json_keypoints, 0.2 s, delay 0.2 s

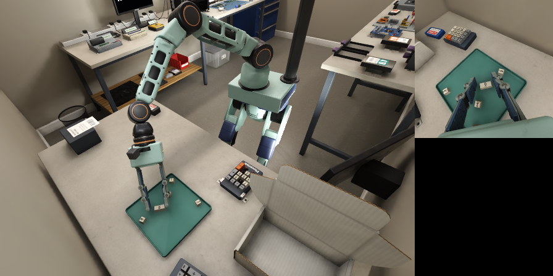R 735 29 50, 45 48 -75, 73 -68 0, 43. Base. Camera 888 382 642, -55 -45 -70, -58 81 -7
{"arm": {"points": [680.9, -28.8, 140.4, 711.7, 50.4, 50.0, 757.8, 7.5, 50.1]}, "base": [0.0, 0.0, 0.000]}

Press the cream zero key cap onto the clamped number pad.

{"arm": {"points": [679.4, -29.6, 126.1, 710.2, 49.6, 35.7, 756.3, 6.7, 35.7]}, "base": [0.1, 0.0, 0.000]}
